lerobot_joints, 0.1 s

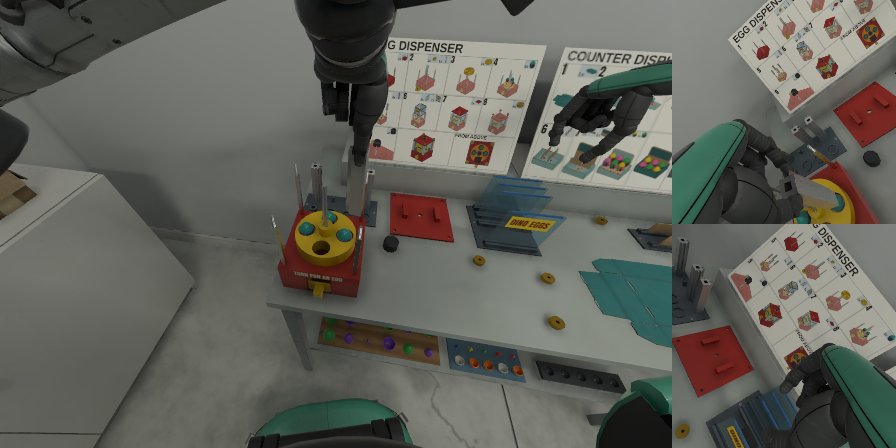R joints 125 94 -97 105 97 -75 -4, 454 -440 1086, -2 1 -100, 96 27 -2, 23, tips 15 21 124, 15 73 125, 7 43 74, -10 40 66, -21 39 59. L joints 105 17 -71 110 67 -99 73, 421 -75 1121, 1 0 -100, -97 25 -1, 10, tips 16 -28 124, 19 -63 125, 7 -45 63, -10 -43 56, -22 -42 51. Torso joints 245. Base. Head -6 41. Camera 136 -9 1295, 66 -8 -75, -11 -99 1
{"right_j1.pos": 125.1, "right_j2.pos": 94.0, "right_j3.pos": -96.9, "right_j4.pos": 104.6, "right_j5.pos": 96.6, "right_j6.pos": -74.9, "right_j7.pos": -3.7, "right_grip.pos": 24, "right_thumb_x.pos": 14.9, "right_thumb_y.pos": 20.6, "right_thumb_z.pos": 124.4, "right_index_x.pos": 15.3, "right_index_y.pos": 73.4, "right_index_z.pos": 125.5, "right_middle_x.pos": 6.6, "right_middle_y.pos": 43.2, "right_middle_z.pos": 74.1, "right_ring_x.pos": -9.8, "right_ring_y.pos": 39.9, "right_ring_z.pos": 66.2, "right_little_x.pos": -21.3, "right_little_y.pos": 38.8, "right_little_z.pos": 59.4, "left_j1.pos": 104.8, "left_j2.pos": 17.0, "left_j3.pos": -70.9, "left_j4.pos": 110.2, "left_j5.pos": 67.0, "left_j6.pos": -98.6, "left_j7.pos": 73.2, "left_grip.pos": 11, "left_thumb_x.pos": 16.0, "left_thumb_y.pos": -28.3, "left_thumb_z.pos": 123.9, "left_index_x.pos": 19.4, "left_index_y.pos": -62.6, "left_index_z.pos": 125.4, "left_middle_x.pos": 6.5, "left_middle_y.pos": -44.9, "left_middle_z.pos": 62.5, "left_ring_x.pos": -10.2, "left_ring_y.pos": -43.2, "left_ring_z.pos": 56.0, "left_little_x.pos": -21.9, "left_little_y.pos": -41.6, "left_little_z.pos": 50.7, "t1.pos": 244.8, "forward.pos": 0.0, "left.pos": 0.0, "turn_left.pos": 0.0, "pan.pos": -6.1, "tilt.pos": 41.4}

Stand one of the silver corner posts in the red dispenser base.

{"right_j1.pos": 125.5, "right_j2.pos": 94.1, "right_j3.pos": -97.1, "right_j4.pos": 104.6, "right_j5.pos": 96.6, "right_j6.pos": -75.0, "right_j7.pos": -3.6, "right_grip.pos": 24, "right_thumb_x.pos": 15.0, "right_thumb_y.pos": 21.3, "right_thumb_z.pos": 124.4, "right_index_x.pos": 15.3, "right_index_y.pos": 73.4, "right_index_z.pos": 125.5, "right_middle_x.pos": 6.6, "right_middle_y.pos": 43.3, "right_middle_z.pos": 74.2, "right_ring_x.pos": -9.9, "right_ring_y.pos": 40.5, "right_ring_z.pos": 65.3, "right_little_x.pos": -21.2, "right_little_y.pos": 39.0, "right_little_z.pos": 59.2, "left_j1.pos": 111.2, "left_j2.pos": 16.1, "left_j3.pos": -70.0, "left_j4.pos": 112.6, "left_j5.pos": 74.4, "left_j6.pos": -101.1, "left_j7.pos": 78.0, "left_grip.pos": 0, "left_thumb_x.pos": 21.0, "left_thumb_y.pos": -55.6, "left_thumb_z.pos": 113.6, "left_index_x.pos": 20.2, "left_index_y.pos": -36.4, "left_index_z.pos": 113.5, "left_middle_x.pos": 6.6, "left_middle_y.pos": -45.0, "left_middle_z.pos": 62.5, "left_ring_x.pos": -10.7, "left_ring_y.pos": -42.8, "left_ring_z.pos": 55.5, "left_little_x.pos": -21.5, "left_little_y.pos": -41.6, "left_little_z.pos": 50.6, "t1.pos": 244.2, "forward.pos": 0.0, "left.pos": 0.0, "turn_left.pos": 0.0, "pan.pos": -6.0, "tilt.pos": 41.4}
